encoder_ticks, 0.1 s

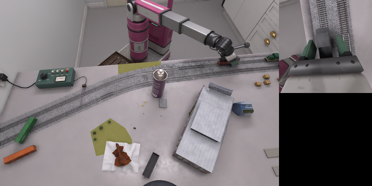R joints -75 101 178 192 37 -78 120, 77 955 51, -48 48 -74, 71 71 0, 61. Camera 1014 952 832, -38 -34 -86, -64 77 -2
1190,3193,178,192,2465,1158,3413,61

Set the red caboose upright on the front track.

1190,3193,178,192,2465,1158,3413,61
